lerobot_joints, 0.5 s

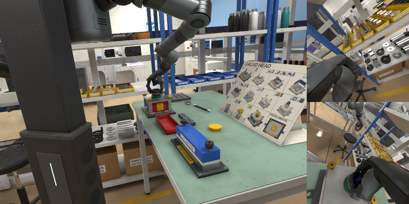R joints 35 66 -63 105 96 -44 -57, 466 -186 129, 0 -1 -100, 7 100 -1, 47, tips 16 14 124, 26 78 124, 6 77 124, -13 41 58. L joints -39 49 -24 121 -19 -59 96, 301 375 88, 0 -1 -100, -71 -70 1, 12, tips 16 -32 123, 25 -61 124, 6 -61 125, -13 -40 67. Torso joints 861. Base. Camera -589 -522 377, 91 31 -28, 30 -95 -8
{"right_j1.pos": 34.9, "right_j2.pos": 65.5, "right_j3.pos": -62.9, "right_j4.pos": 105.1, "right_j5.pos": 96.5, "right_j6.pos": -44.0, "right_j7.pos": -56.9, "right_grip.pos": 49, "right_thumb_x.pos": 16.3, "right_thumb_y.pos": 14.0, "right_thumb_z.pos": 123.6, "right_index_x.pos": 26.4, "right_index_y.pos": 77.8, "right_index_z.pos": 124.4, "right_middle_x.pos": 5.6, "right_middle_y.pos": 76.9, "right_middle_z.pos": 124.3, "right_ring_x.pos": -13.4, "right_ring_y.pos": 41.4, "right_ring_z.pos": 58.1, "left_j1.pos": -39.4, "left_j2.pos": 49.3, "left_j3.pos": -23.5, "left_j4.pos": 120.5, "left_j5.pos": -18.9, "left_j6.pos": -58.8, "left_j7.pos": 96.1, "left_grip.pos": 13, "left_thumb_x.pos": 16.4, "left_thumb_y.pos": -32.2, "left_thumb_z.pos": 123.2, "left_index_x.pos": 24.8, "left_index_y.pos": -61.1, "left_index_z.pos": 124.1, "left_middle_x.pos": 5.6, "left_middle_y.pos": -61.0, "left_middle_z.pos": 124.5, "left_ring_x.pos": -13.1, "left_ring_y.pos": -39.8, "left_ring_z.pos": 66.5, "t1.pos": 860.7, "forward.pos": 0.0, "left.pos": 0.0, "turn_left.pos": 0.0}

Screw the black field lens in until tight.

{"right_j1.pos": 10.6, "right_j2.pos": 61.9, "right_j3.pos": -51.1, "right_j4.pos": 116.2, "right_j5.pos": 33.6, "right_j6.pos": -36.5, "right_j7.pos": 19.4, "right_grip.pos": 32, "right_thumb_x.pos": 18.7, "right_thumb_y.pos": 33.2, "right_thumb_z.pos": 120.8, "right_index_x.pos": 25.4, "right_index_y.pos": 69.1, "right_index_z.pos": 123.7, "right_middle_x.pos": 5.6, "right_middle_y.pos": 69.1, "right_middle_z.pos": 122.6, "right_ring_x.pos": -13.3, "right_ring_y.pos": 41.6, "right_ring_z.pos": 57.7, "left_j1.pos": -39.4, "left_j2.pos": 49.3, "left_j3.pos": -23.5, "left_j4.pos": 120.4, "left_j5.pos": -18.8, "left_j6.pos": -58.6, "left_j7.pos": 96.1, "left_grip.pos": 13, "left_thumb_x.pos": 16.4, "left_thumb_y.pos": -32.3, "left_thumb_z.pos": 123.2, "left_index_x.pos": 24.6, "left_index_y.pos": -61.2, "left_index_z.pos": 124.1, "left_middle_x.pos": 5.6, "left_middle_y.pos": -61.1, "left_middle_z.pos": 124.5, "left_ring_x.pos": -13.2, "left_ring_y.pos": -39.8, "left_ring_z.pos": 66.6, "t1.pos": 860.8, "forward.pos": 0.0, "left.pos": 0.0, "turn_left.pos": 0.0}
